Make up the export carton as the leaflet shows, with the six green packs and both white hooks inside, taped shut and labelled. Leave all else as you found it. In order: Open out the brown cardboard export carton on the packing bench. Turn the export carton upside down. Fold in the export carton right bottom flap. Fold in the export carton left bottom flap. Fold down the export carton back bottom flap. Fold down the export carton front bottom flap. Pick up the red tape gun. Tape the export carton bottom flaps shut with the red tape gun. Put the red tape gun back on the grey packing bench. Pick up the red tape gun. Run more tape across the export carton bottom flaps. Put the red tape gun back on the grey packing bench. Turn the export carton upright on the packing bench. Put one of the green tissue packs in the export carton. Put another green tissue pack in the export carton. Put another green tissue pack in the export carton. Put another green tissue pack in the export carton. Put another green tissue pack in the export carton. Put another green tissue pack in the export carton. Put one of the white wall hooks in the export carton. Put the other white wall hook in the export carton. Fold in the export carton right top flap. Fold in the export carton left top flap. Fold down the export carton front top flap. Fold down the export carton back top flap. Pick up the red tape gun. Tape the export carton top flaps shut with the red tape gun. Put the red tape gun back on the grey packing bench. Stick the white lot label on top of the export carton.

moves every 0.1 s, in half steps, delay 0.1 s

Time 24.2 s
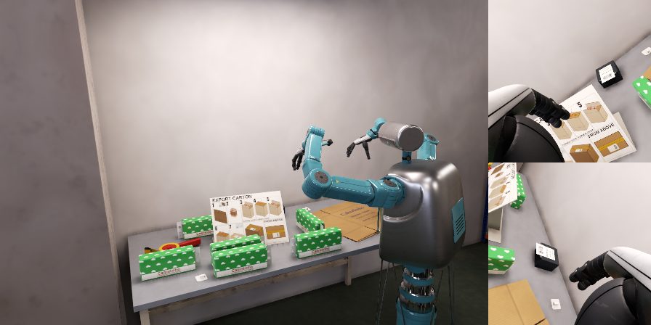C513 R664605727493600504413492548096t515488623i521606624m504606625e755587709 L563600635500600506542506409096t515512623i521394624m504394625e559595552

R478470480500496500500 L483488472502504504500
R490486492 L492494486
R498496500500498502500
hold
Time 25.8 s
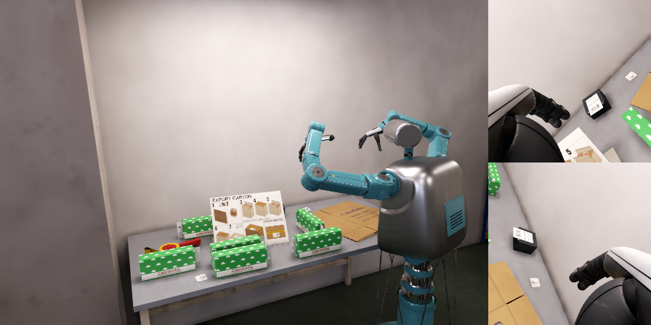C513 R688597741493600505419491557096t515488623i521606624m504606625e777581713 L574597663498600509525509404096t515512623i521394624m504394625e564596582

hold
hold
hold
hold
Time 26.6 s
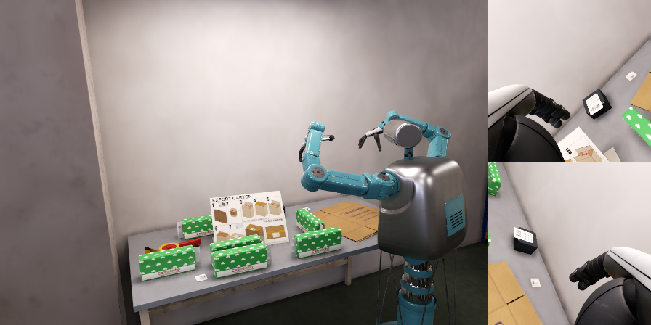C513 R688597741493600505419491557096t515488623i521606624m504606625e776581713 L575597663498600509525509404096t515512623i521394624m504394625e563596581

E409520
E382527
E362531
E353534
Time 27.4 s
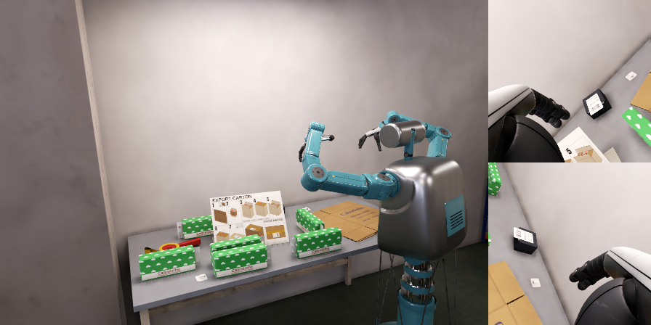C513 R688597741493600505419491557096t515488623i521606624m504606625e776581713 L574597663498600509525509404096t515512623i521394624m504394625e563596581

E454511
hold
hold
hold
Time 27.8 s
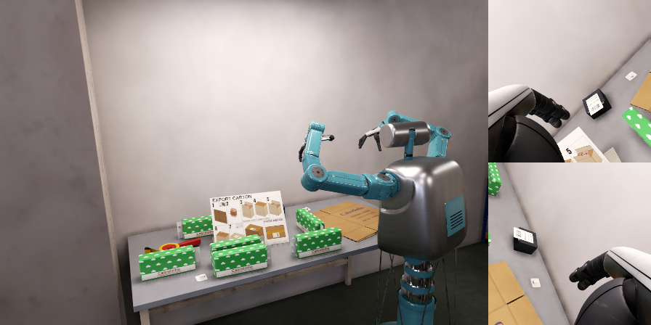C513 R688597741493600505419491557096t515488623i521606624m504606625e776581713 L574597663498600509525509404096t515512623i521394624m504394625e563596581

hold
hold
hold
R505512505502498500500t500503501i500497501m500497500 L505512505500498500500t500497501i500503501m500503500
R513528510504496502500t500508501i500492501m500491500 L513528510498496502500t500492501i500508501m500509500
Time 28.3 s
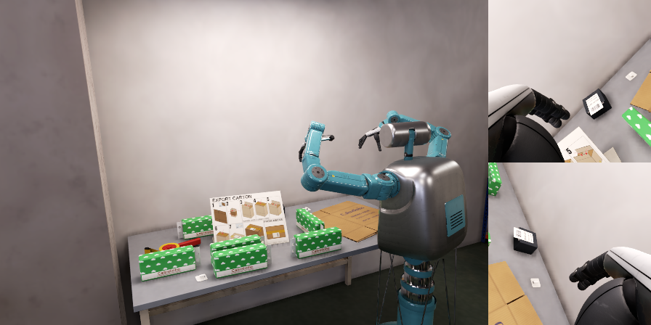C513 R688597741493600505419491557096t515488623i521606624m504606625e776581713 L575597663498600509525509404096t515512623i521394624m504394625e563596581

R522550517505494505500t500512501i500489501m500488500 L526548519498494504500t500488501i500511501m500512500
R531566522507492507500t500512500i500488500m500488500 L535566527497492506500t500488500i500512500m500512500
R537580527507490507500t500503500i500499500m500499500 L540578531497490506500t500489500i500511500m500512500
R541586529509488509500t500513501i500492501m500496500 L544584532495490505500t500498500i500501500m500501500
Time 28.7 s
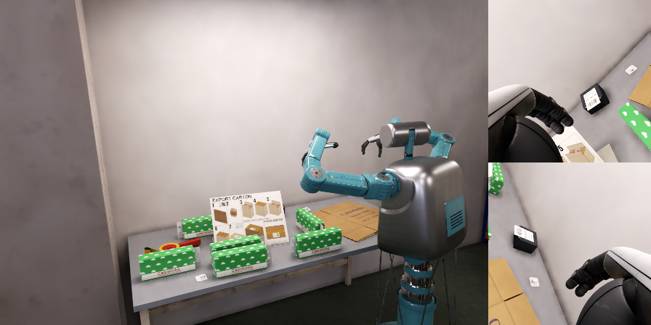C513 R693609745488599509416485553076t515501624i521592626m504593625e783590712 L580609668495600506530508405075t515498624i521409626m504408625e563598583

R541588529509488509500t500502500i500500499m500499500 L544586532495488505500t500487500i500507500m500505500
R541588529509488507500t500510500i500494500m500496500 L544586534495488505500t500495500i500504500m500505500e500512550
R541588529509488507500t500497499i500502499 L544588534495490507500m500505500e503512559
R541588529509488507500t500502500i500497500m500498500 L544588534497490508500t500494500i500504500m500503500
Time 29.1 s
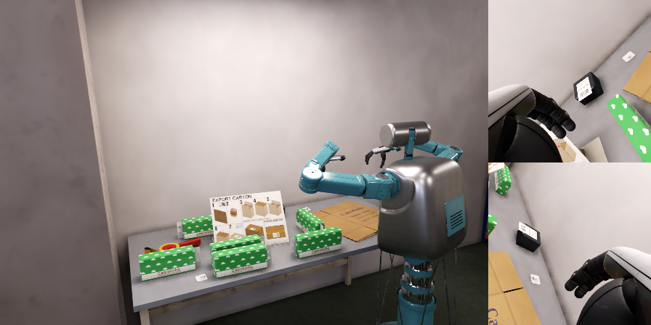C513 R701628752481597515413477543066t515509625i521589626m504591625e793607707 L589628675490599502538506408059t515489625i521415626m504415625e562601592

R541588529509488509500t500495500i500501500 L544588532497488506500t500501500i500501500m500501500
R541588529509490509500t500497500 L544586534495488505500
R541588529511490507500 L544586534495490505500
R541588529511488507500e512528473 L544586534497490506500i500499500e526532580
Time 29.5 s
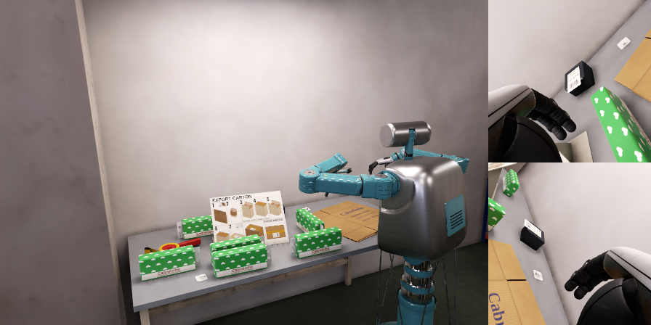C513 R710647759473594519412468534069t515505625i521589626m504590625e798620699 L599647682485599497545504411058t515489625i521417626m504416625e564607608

R541586529509488507500 L544586532497488508500e530534578
R542588532509488507500 L544586534495488507500e536540577
R540588531511488507500 L546586534495490505500e543546572
R540586531511488507500 L544586534497490506500e548548567
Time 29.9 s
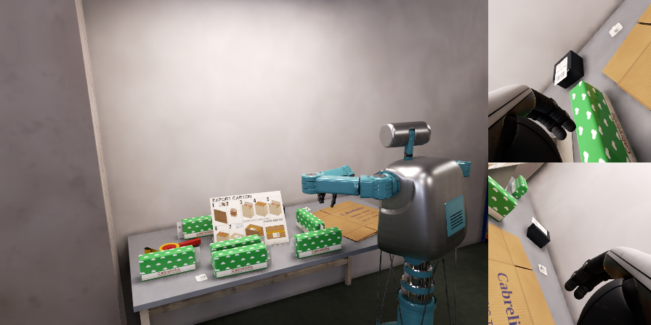C513 R718666765466591523411461524070t515504625i521589626m504590625e800625695 L608665689481598493552504415059t515490625i521416626m504416625e571614625

R539582529511490507500e484552502 L540582531497490506500e549546559
R535574527509490507500 L537574527497490506500
R524556517507492505500 L530556520498494504500
R515538510504494502500 L519536512498496502500
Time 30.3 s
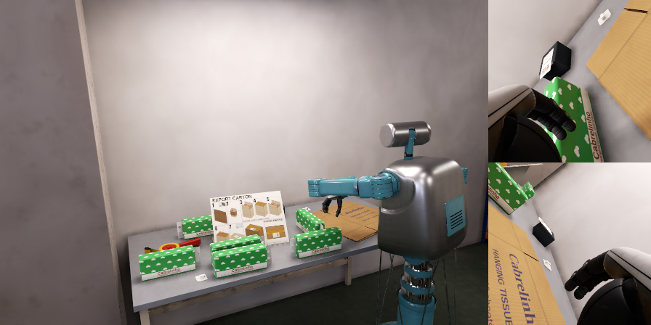C513 R726682772458587526412454514070t515504625i521589626m504590625e797636696 L616682695477597488558504419059t515490625i521416626m504416625e581624638

R507518505502498500500 L507516507
hold
R500500500 L500500500
R500500500
R500502500 L500502500
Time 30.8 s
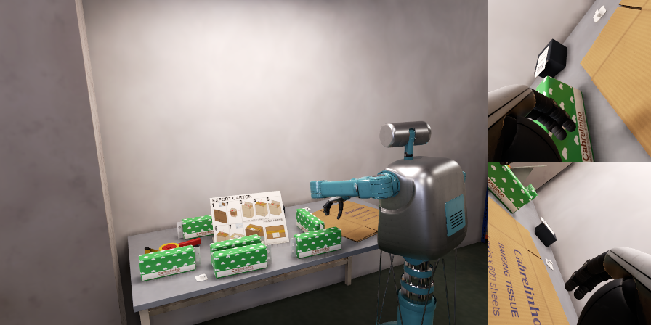C513 R727686773457586527413453512070t515504625i521589626m504590625e795640696 L618685697477597488560504420059t515490625i521416626m504416625e585628641

R500510500 L500514500
R500524500 L500532500
R500542500 L502556500
R498558498e484532500 L502574500e512534500
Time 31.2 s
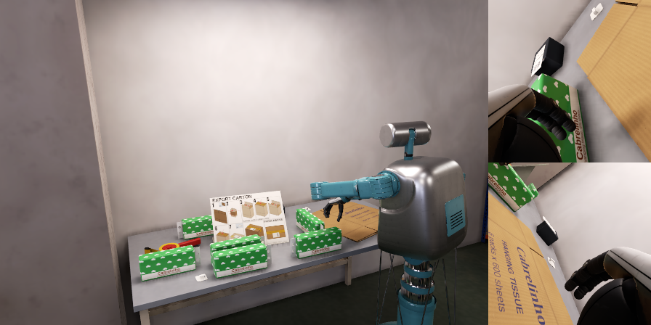C513 R727689773458587527412453512070t515504625i521589626m504590625e794642696 L618690697477597487559504420059t515490625i521416626m504416625e585630641

R498564498e480534499 L502582500e514536500
R498560498e478536499 L502576500e514536498
R498550498e480530499 L500560500
R500536500 L500542500
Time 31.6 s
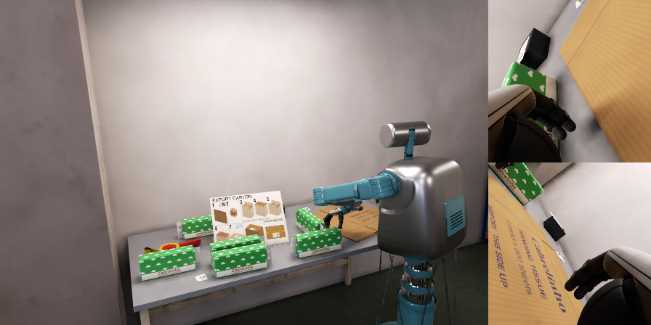C513 R726702772457586527413453512070t515504625i521589626m504590625e790650696 L618707697477596487560503420059t515490625i521416626m504416625e588637641

R500524500 L502526500
R500514500 L502514500
R500506500 L500506500
hold
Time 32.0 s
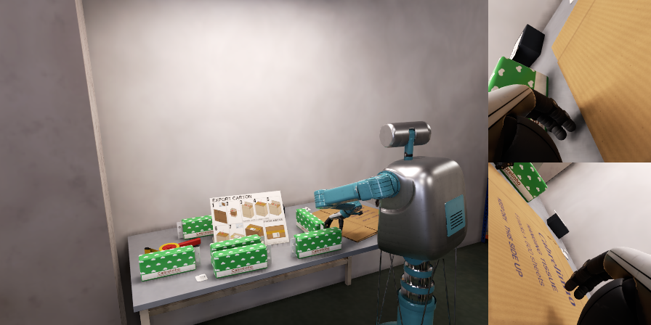C513 R726707772457586527412453512070t515504625i521589626m504590625e787653696 L619712697477597487559504420059t515490625i521416626m504416625e590641641

hold
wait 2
L500502500
hold
hold
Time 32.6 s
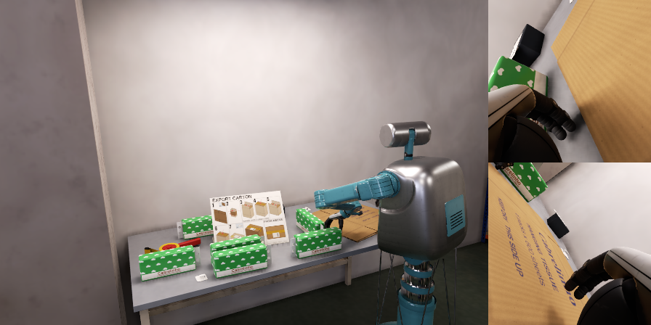C513 R726707772458587527412453512070t515504625i521589626m504590625e787653696 L618712697477597488559504420059t515490625i521416626m504416625e590641640

L500502500
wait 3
L500502500
hold
hold
L500502500
hold
Lt500501500
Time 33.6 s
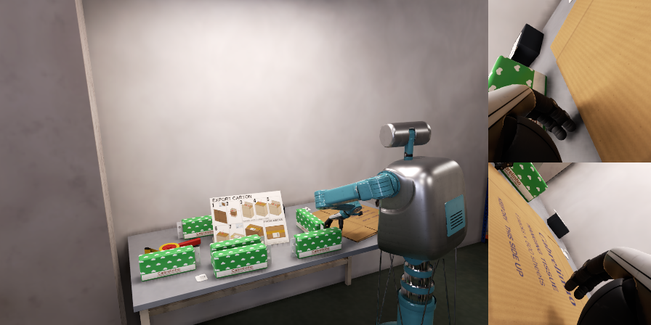C513 R726707772458586527412453512070t515504625i521589626m504590625e787653696 L619713697477597487559503420059t515490624i521416626m504416625e590641640

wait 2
L500502498
hold
R498502500
R498504498 L500502500502500502500
L502502500
R500502500 Lt501501500
R498502500
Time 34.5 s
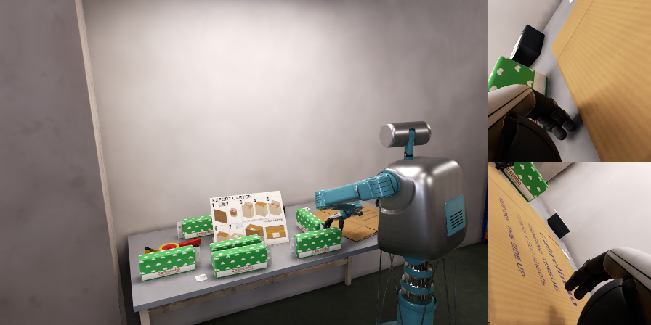C513 R726708772458586527412453512070t515504625i521589626m504590625e787654695 L619713697476596488559504420059t514490624i521416626m504416625e590642641

L502502500
R495502495 L504502502
R491502495 L507502505t502502500
R487502492 L511502507
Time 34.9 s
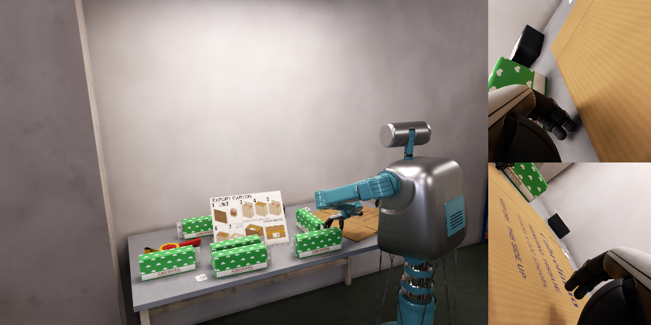C513 R725708771458587527412453512070t514505625i521589626m504590625e787654695 L619713697476596488559504420060t514491624i521416626m504416625e590642641

R485502490 L515502508t503501500
R485502490 L515502508t503500500
R487502492 L513502508
R489502495t502499500 L511502507t503499500
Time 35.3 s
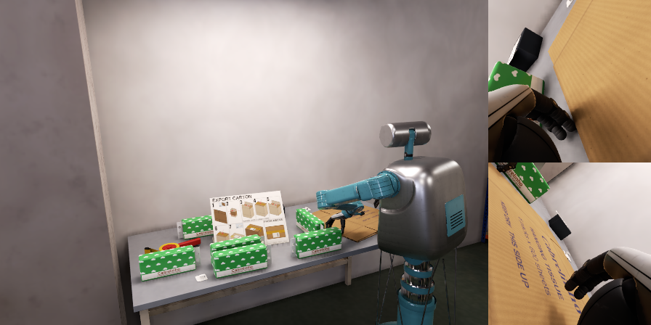C513 R722708769458587527412454512070t514505625i521589626m504590625e787654694 L622713699476596488559504420061t514492624i521416626m504416625e593642642

R492502497 L509502505t504499500
R496502498 L507500505
Rt504502500
Rt505503500 Lt506499501i501500500
Rt506503500
Lt507498501i502500500
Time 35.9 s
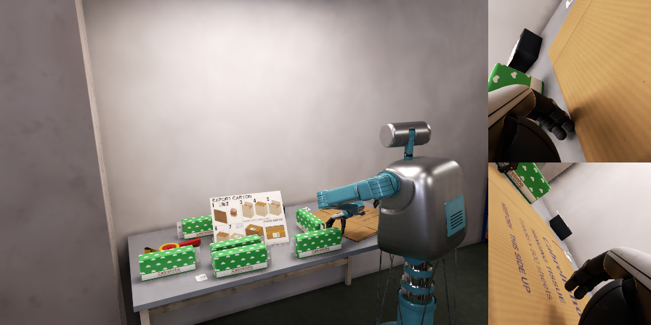C513 R722708769458587527412454512072t512502624i521589626m504590625e787654694 L622713699476596488560504420061t513492624i520416626m504416625e594643643

R494502497t507504501 L507502505t507498500
L509502505
R491502495t508505501 L511502505t508498500i502499499
R491502493 L513502508
R491502493t509507501 L515502510
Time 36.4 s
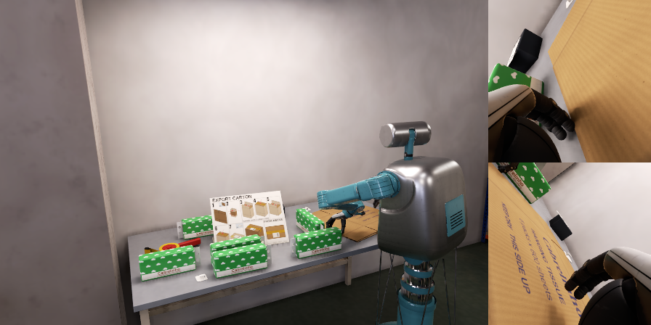C513 R721708769458587527412454512074t512501624i521589626m504590625e787654694 L623713699476596487560505420060t513491624i521416625m504416625e594643643

R491502493t511509501 Lt509498500
Rt512510501 L515502508t510498500i502500501
R491504495t513512501 Lt511498500
Rt513513501 Lt512498501
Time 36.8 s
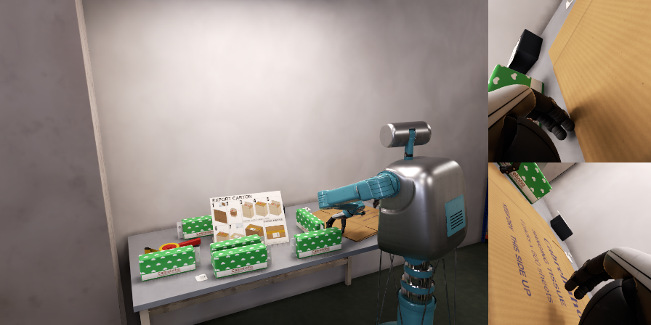C513 R721708768459587528412454512075t511499624i521589626m504590625e788654694 L623713700475596487560505420060t512491624i520416625m504416625e595643644

Rt514514501
R491502495t515515501 Lt513498501i503500501
R491500495t516516501 L513502506503502494500
R491496495t516517501 L511502505505502491500t514498500
R489486493498502502500t516518501 L509504505508500487500i504500500
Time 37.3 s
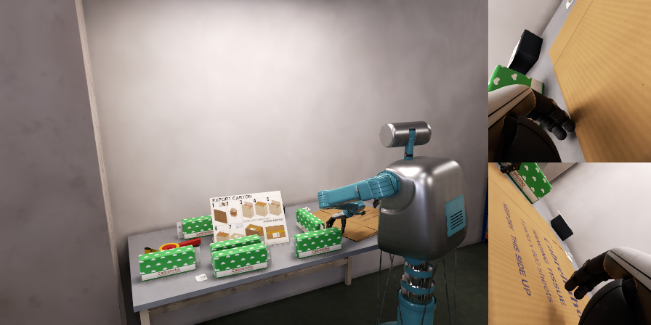C513 R721708769459587528412455511075t512499624i521589626m504590625e788653694 L623712700476596487560505420060t512490625i520415626m504416625e595643644

R487478492496502499500t516519500 L510504503510500483500t506498500i502499500m500501500
R487470492t516521500 L510502503515502478500t504493500i501502500m500502500
R489464495496502501500t516522500e517468508 L511502505517502474500t503494500i500503500e471502474
R492462497496502499500t516523500 L513502508518502472500
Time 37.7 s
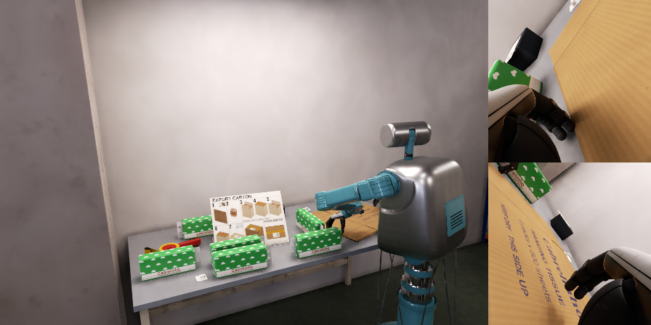C513 R721703769461588528411456512075t513499624i521589626m504590625e790650694 L623712700485599494560504420058t511489624i520415626m504417625e590643639

R498462500496502499500 L519500510518502472500t506498500i502502500
R502462502496502499500t515522499 L526500513516502472500m500499500
R501466504t514522499 L530498514515504476500t507501501i504502500
R500476502496502501500 L528498514512504481500
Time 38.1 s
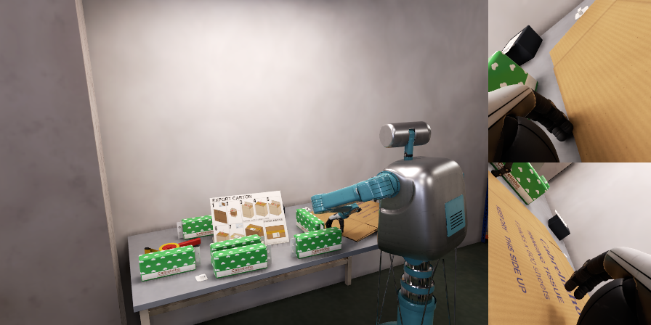C513 R722695770464589527410459513072t516503624i521589626m504590625e794642697 L624713701503600505562502421056t508487624i517415625m504417625e584644633

R496486498 L525498511510504487500t507502501m500499500
R495494495 L523498509507504491500i504502500
hold
R491500493t514521499
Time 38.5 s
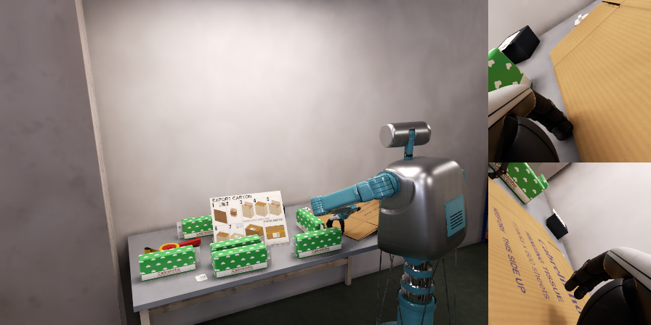C513 R724692771465590527409460513071t516503624i521589626m504590625e795639697 L626713702511599510562501422057t508487624i517415625m504416625e583646630

Lt507502500
Rt514522499
R491496495 L521496509505506495500
R493490495496500501500 L525496511507506491500
R496480498t513521498 L530496516510504485500
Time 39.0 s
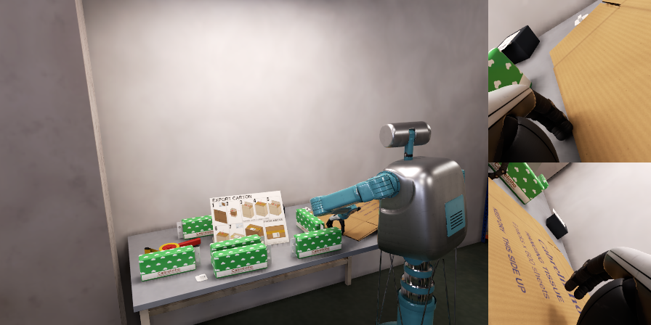C513 R724691771465590527409460513070t516504624i521589626m504590625e795638697 L626713702511599510562501421057t508488623i517414625m504416625e583646630

R498470500496502499500 L536494519513504479500t507502501e503508494
R500464500496504499500 L542494519515506478500e503510494
R498462500496502499500 L544494522517506478500e507514495
R496466498494502499500t515522499 L548494522515506480500e510516499
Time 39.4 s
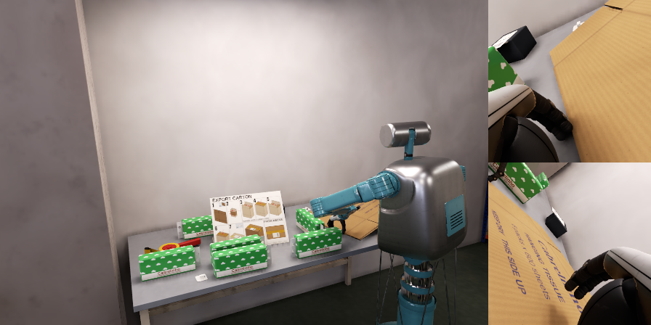C513 R726685773468591527408463514071t514504624i521589626m504590625e796633699 L629712705521596516562500422057t508488623i517414625m504417625e583647629

R494468497t517523499 L548494522512506481500e513514506
R493476495496502501500 L544494520510506485500
R491486493t520525499 L540494517
R487496490 L536494515
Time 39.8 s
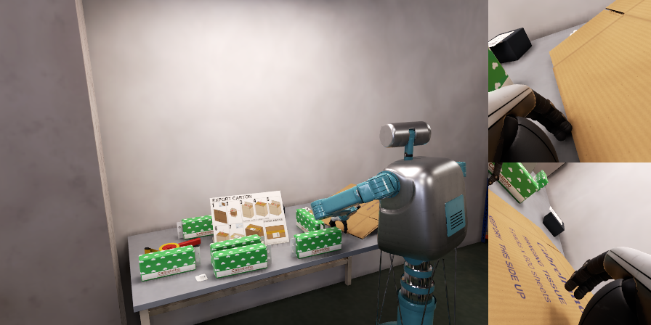C513 R728678774471592527407466514073t511502624i521589626m504590625e797627700 L633712707529593523563500422057t506487623i516414625m504417624e584649628

R487502490t521526499
Rt522528499
Rt523529498
hold
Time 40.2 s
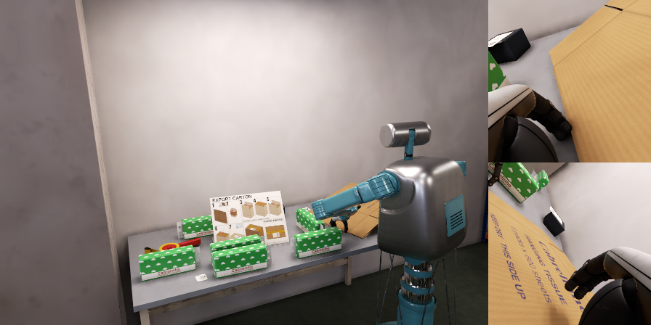C513 R728677774471592527407467514074t511501624i521589626m504590625e797627700 L634712708529593523563500422057t506487623i515414625m504417624e585650628

Rt523530498
Rt523530497
R489502491t522529497 L527494508505506493500
R493498493t516522496 L525496509
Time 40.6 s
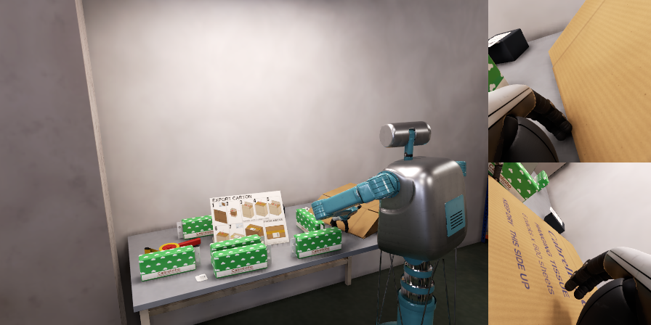C513 R727677774471592526407467514065t520509625i521589626m504590625e797627700 L636712708530592523562499421057t508488623i517414625m504416625e585650629

R493498493t511514497 L525494509505506495500
R495502495496502501500t509509498 L527494512505506493500
R495502495t508506499 L529494512505506493500
R495502495t507503499 L529494512
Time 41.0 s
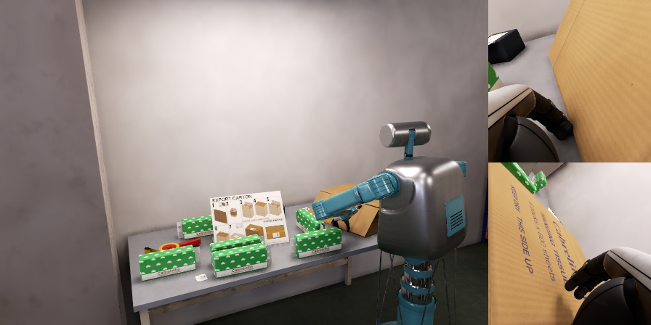C513 R727675774471592526407467515056t525518624i521589626m504590625e797626699 L637712709533591524561499421058t509488624i517415625m504416625e585651629

R495502495t506501500 L529492512505506495500
R495502495t505501500 L529492512505506493500
R495500493t504502500 L527492510
R495500493t505504500 L527492510505506495500
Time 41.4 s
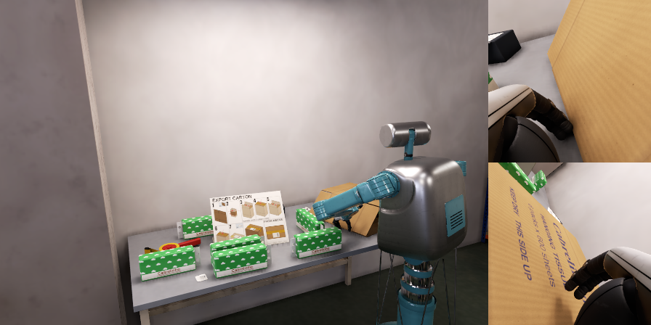C513 R727674774471592525407467515065t520509625i521589626m504590625e797626700 L640712710535590525561498420058t510488624i517415625m504416625e587651630

R495498495t506505500 L525492511505506495500
R495498495t507506500 L525490511505506495500
R495498495 L523490509505504495500
R497498496 L523492509505504495500
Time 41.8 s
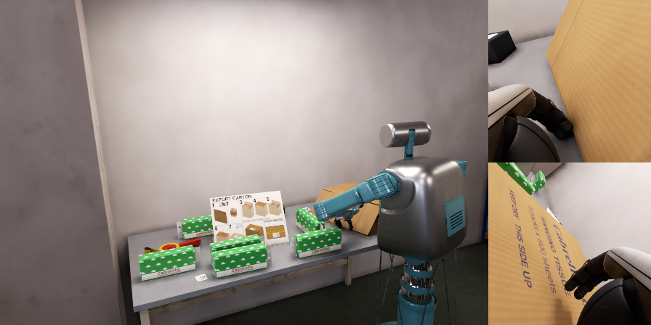C513 R727673774471592525407467515071t515503624i521589626m504590625e797626699 L643711711537589525559498420058t511489624i517415625m504416625e588652630

R497500496498502502500t509510501 L523492509
hold
hold
Rt510512501
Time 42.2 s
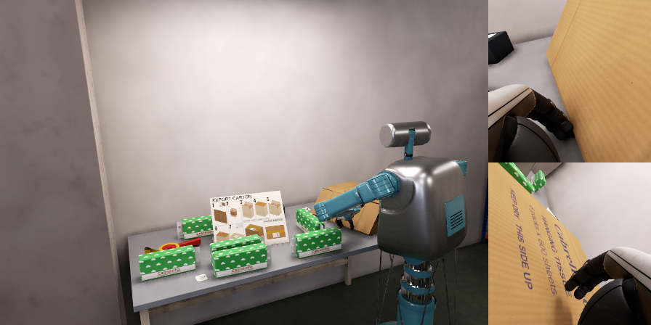C513 R727672774472593525407467516072t514502624i521589626m504590625e798626699 L644711712538589526559498420058t511489624i517415625m504416625e588653631

hold
R494504497498500502500 L515494506502504496500
R494500497498500500500t511512501 L521494509505504495500
R491494495496502498500t511513500 L525492511505506493500
R481488490495504493500 L528492514505506493500e509500509
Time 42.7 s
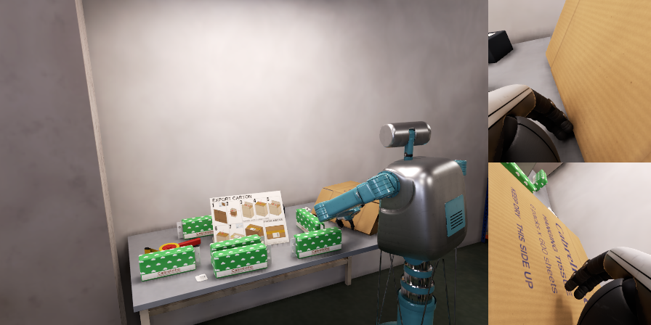C513 R727671774474593525406469515071t514503624i521589626m504590625e797625700 L645711713540588527559498420059t512489624i517415625m504416625e589653630

R472484484495504489500 L528492514507504491500e509502507
R462488479496504485500 L523492511509504489500
R453492474494504485500t511510500 L517494508510504487500
R449494471493504489500t511509500 L513494506510504487500
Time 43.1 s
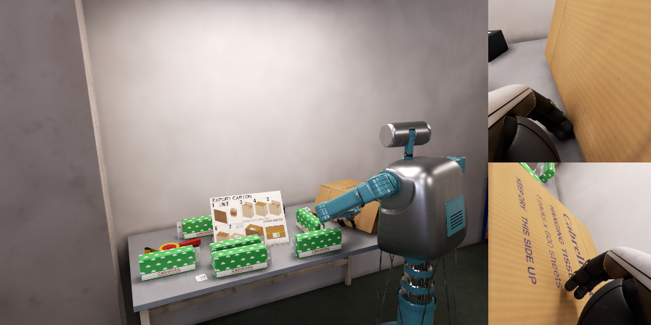C513 R722667771484596524404480518068t515506624i521589626m504590625e797620702 L648711714545585530559497419059t512489624i517415625m504416625e590654631

R450498469493504491500 L511492505510504485500
R450502469495504491500t511508501 L511492505510504483500
R451508470495504493500t510507501 L511494505510504483500
R455514474495504493500i500498500 L509492505512504483500
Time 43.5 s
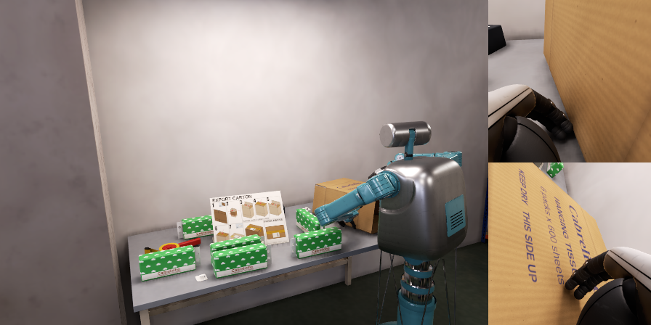C513 R712663765492597522403488520068t516507625i522591625m504590625e794614706 L648710714553578534559496419059t512489624i518415625m504416625e589657627

R463518477497502492500t509505500 L509492505512504485500
R474520483497502494500t508504500 L509492505507504489500
R487520490497504494500i498495501 L507492505505502493500
R496518498t507502500 L509490505504502497500
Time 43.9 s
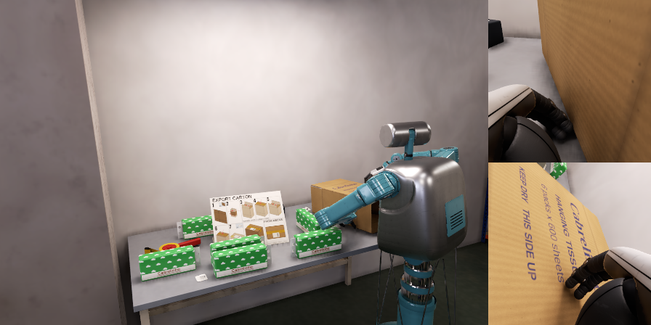C513 R704663760494598521403489520067t518509625i522593625m504590625e791608709 L648710714559572537558495419059t513489624i518414625m504416625e588659623

Rt506501500i498493501
Rt505500499
Rt505500499i498492501 L507492505
Rt504500500 Lt502501500i502501500
Rt503500500i499492501 L503492504t501502500i502500500m500498500
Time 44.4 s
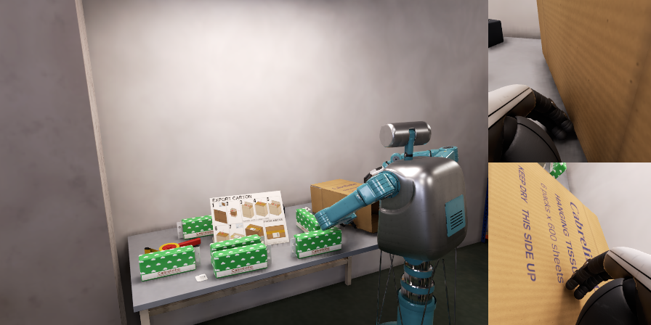C513 R703663760494598521403489521069t518506624i521591625m504590625e790608710 L649710714559571538558495419059t514489624i519415625m504416625e588660622

Rt503500500 L498492502t501505500i502497500m500496500
Rt503500500 L490490501504500502500t501506500i502496500m500495500
R506518501497502494500t502500500i500493500 L486490498e486488496
Ri501496500 L480496495499500504500i502498500e484488496
